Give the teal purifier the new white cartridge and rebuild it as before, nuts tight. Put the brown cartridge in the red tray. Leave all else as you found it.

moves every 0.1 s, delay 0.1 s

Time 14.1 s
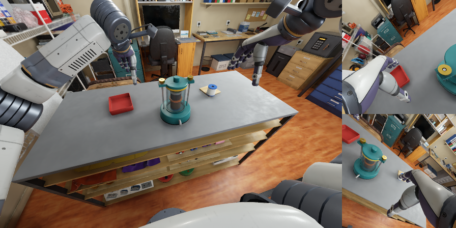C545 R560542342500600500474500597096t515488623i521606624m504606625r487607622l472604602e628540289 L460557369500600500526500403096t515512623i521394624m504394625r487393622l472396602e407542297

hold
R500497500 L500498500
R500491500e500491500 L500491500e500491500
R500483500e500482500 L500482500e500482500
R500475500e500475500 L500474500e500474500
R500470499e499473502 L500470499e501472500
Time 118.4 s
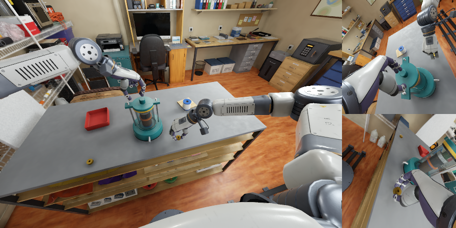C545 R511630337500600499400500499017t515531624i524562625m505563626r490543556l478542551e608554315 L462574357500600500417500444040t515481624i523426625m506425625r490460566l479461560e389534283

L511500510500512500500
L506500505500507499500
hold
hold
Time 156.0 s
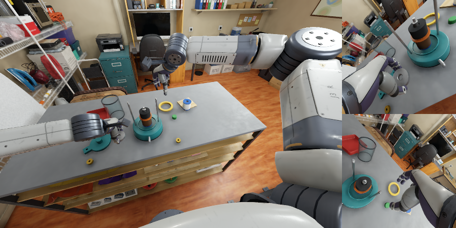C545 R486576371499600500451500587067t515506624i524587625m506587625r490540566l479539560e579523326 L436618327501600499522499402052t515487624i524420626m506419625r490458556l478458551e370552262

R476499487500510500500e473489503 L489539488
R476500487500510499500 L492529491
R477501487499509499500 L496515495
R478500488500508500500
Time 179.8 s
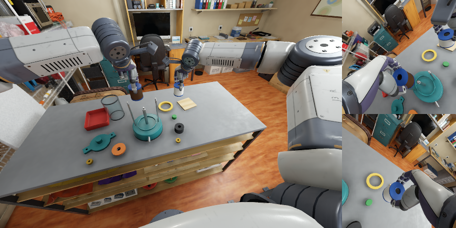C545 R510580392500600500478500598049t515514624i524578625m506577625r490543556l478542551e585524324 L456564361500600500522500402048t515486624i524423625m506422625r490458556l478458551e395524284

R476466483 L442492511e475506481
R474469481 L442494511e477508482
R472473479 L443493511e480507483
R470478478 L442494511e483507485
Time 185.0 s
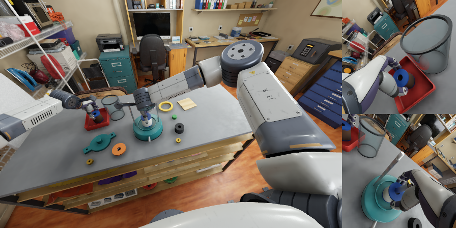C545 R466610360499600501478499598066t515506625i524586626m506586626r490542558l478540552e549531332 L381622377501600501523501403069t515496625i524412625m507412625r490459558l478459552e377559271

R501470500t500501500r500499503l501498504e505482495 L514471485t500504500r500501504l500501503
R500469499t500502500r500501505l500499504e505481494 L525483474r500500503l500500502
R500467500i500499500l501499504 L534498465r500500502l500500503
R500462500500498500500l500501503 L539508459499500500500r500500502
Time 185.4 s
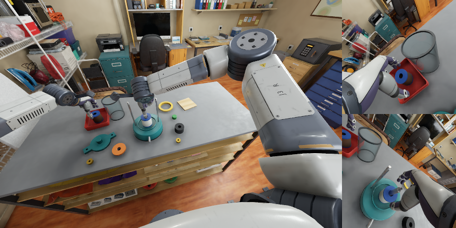C545 R466598360499600501478499598067t515506625i523588626m506588626r490541563l478539558e551524331 L390614369500600502523502403079t515500625i524406625m507407625r490460562l478460556e372554265

R501456500500496500500r500500502l501500502 L539510458r500500502l500500503e489498481
R506450499500493500500l500500501 L539510459r500500502
R514448499500491500500r500499501e527477489 L540510458r500500502l501500501
R532461499500490500500r500499501e543484489 L541510458r500500502l501500501
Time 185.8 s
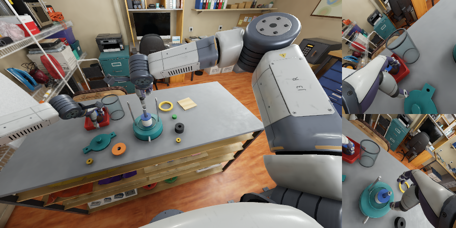C545 R468580360499600501471499596067t515506625i524587626m506588626r490541565l479539559e558516327 L404618353500600501523501403079t515500625i524406625m507407625r490460565l478460559e368554257

R549480497500490500500e558494489 L541510458
R560497497500490500500e566507488 L540510459499500500500
R562505497500490500500e567513485 L540510460
R557518497499489500500e562520484 L539510460
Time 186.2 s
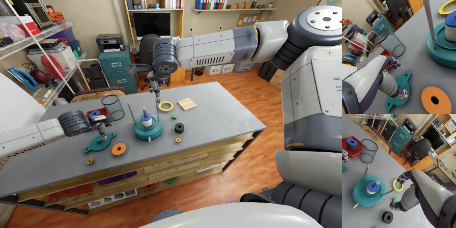C545 R488576359499600501458498591067t515506625i524587626m506588626r490540566l478539560e581517322 L420622337500600501523501403079t515500625i524406625m507407625r490460566l479460559e366557255

R550530497499489499500 L536509462
R539543497500489499500 L529508469
R530552498500490500500 L521506478
R522558499500490500500e522531496 L511503489
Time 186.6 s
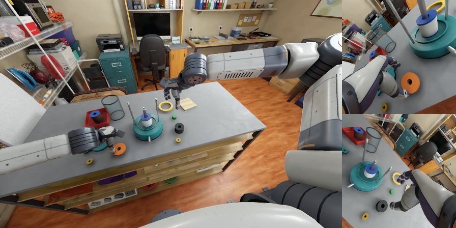C545 R504590358499600501445499584067t515506625i524587626m506588626r490540566l478539560e599528318 L431625324500600501523501403079t515500625i524407625m507407625r490460566l479460559e367560256

R517560500499491500500e514529499 L504501496499500500500
R515558499500491499500e509525500
R514556499500491500500
R512546499500493500500
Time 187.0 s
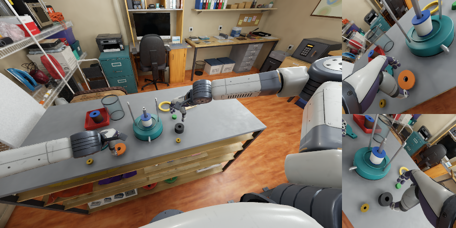C545 R511612357500600500435500576067t515506625i524587626m506588626r490540566l478539560e603538318 L433625323500600500523500403079t515500625i524406625m507407625r490460566l479460559e368560256

R509534500500495500500
R505519500
hold
hold
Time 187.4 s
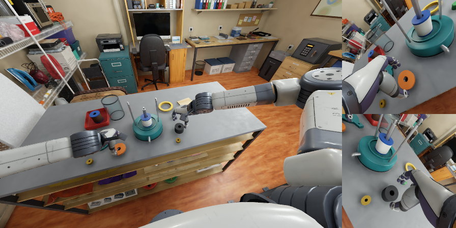C545 R513622357500600500432500573067t515506625i524587626m506588626r490540566l478539560e604543317 L433625323500600500523500403079t515500625i524406625m507407625r490460566l479460559e368560256

hold
hold
L500510500500501500500
L500520500
L500526499
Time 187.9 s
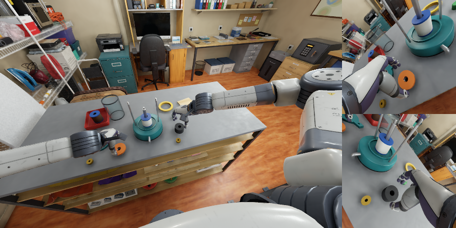C545 R513621357500600500432500573067t515506625i524587626m506588626r490540566l478539560e604543318 L432627323500600500523500403079t515500625i524406625m507407625r490460566l479460559e368562256

L500523499
L500514499
hold
hold
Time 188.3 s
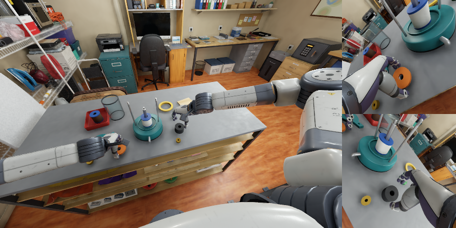C545 R513621357500600500432500573067t515506625i524587626m506588626r490540566l478539560e605543317 L432634323500600500522500403079t515500625i524406625m507407625r490460566l479460559e368565256

L500500500
hold
Lt500496500i500505500m500505500
hold
Lt500496500m500505500
Lt500496500i500505500m500505500
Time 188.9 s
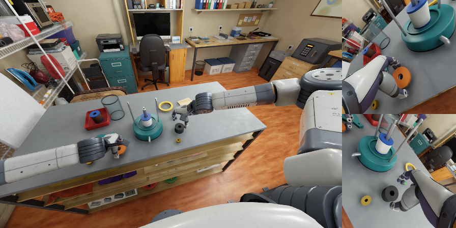C545 R513621357500600500432500573067t515506625i524587626m506588626r490540566l478539560e604543318 L432634323500600500522500403071t515497625i524411625m506411625r490460566l479460559e368565256

Lt500496500i500505500m500505500
Lt500496500m500505500
Lt500496500i500505500m500505500
Lt500501500i500505500m499500500
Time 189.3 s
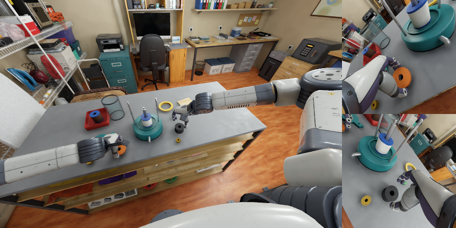C545 R513621357500600500432500573067t515506625i524587626m506588626r490540566l478539560e604543317 L432634323500600500522500403063t515494624i524416626m506416625r490460566l479460559e368565256

Lt500497500i499501500m500502500
Lt500487500i499504500m500505499r500499498l500500498
Lt501477498i499507499m500509498r500500497
Lt501476498i499510499m500510498l501500497
L500495500i499512499m500512498r500500497
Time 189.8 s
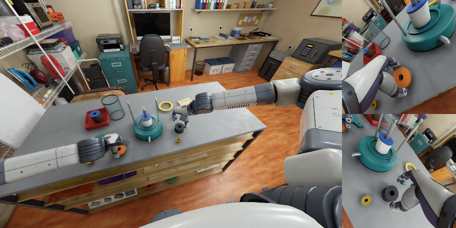C545 R513621357500600500432500573067t515506625i524587626m506588626r490540566l478539560e604543317 L432634323500600500522500403061t515492625i524416625m506417625r490460564l479460558e368565256

L500487500r500500497l501499498e499490501
L501476501l500500498
L502468502t501477497r500500497l500500498
L503458504
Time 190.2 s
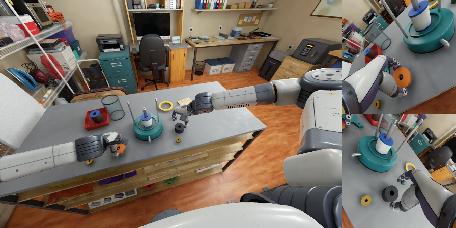C545 R513621357500600500432500573067t515506625i524587626m506588626r490540566l478539560e605543317 L433628323500600500522500402060t515492625i524417625m506417625r490460561l479460555e368561257

L505452506r500499497l500499498
L507445508e503472509
L509443509
L509442510r499499498l500499498
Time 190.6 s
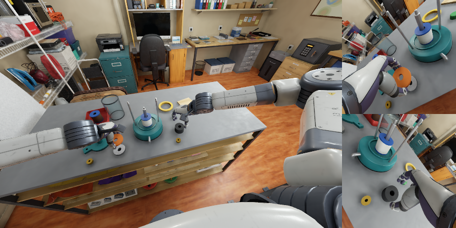C545 R513621357500600500432500573067t515506625i524587626m506588626r490540566l478539560e605543317 L435610326500600500522500403060t515492624i524417625m506417625r490459558l479459553e369551259

L509442510
L510443512e511471514
L514446516r500498499e514470518
L520452523
